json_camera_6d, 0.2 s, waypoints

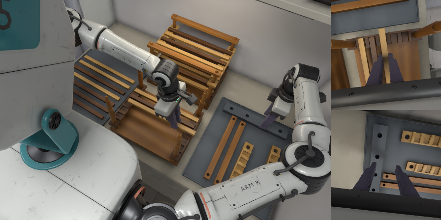R 381 36 866, -4 51 86, -49 74 -46, 53. L 38 48 843, 14 58 80, -49 74 -46, 15. Base. Camera 846, 4 -51 -86
{"right": {"position": [0.381, 0.036, 0.866], "rotation": [0.872, 0.436, -0.223, -0.488, 0.741, -0.461], "gripper": 0.053}, "left": {"position": [0.038, 0.048, 0.843], "rotation": [0.861, 0.323, -0.393, -0.487, 0.744, -0.457], "gripper": 0.015}, "base": [0.000, 0.000, 0.000]}

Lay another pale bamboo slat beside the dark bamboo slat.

{"right": {"position": [0.381, 0.036, 0.866], "rotation": [0.872, 0.436, -0.223, -0.488, 0.741, -0.461], "gripper": 0.053}, "left": {"position": [0.025, 0.045, 0.853], "rotation": [0.864, 0.333, -0.377, -0.487, 0.742, -0.461], "gripper": 0.000}, "base": [0.000, 0.000, 0.000]}
